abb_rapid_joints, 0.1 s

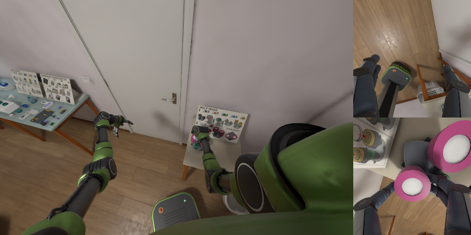R joints 16 5 76 13 -42 159, 539 -336 891, 0 -2 -100, -100 3 -1, 60, tips 0 -39 144, 12 37 145, -12 38 145. L joints 6 35 55 38 -71 110, 715 223 1031, 5 0 -100, 55 -84 3, 126, tips 0 75 145, 12 -74 147, -12 -74 147. Torso joints 833. Base. Camera 102 -20 1833, 59 -19 -78, -30 -95 0
T_ROB_R: MoveAbsJ [16.0,5.2,75.7,12.8,-42.0,159.0], vmax, fine, tool0;
T_ROB_R: g_MoveTo 59.9;
T_ROB_R: Set_thumb [0.0,-39.1,143.9];
T_ROB_R: Set_index [11.5,37.4,145.3];
T_ROB_R: Set_middle [-11.5,38.3,145.3];
T_ROB_L: MoveAbsJ [5.9,35.2,54.7,37.7,-70.6,109.8], vmax, fine, tool0;
T_ROB_L: g_MoveTo 126.1;
T_ROB_L: Set_thumb [0.0,75.2,145.4];
T_ROB_L: Set_index [11.5,-74.1,146.5];
T_ROB_L: Set_middle [-11.5,-74.1,146.5];
Set_torso [833.3];
Set_base [0.0,0.0,0.0];

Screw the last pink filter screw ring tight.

T_ROB_R: MoveAbsJ [15.7,4.7,76.0,12.1,-42.0,160.4], vmax, fine, tool0;
T_ROB_R: g_MoveTo 45.2;
T_ROB_R: Set_thumb [0.0,-5.1,134.8];
T_ROB_R: Set_index [11.5,10.5,139.7];
T_ROB_R: Set_middle [-11.5,12.1,140.3];
T_ROB_L: MoveAbsJ [5.8,35.2,54.8,37.6,-70.7,109.9], vmax, fine, tool0;
Set_torso [832.5];
Set_base [0.1,0.0,0.0];
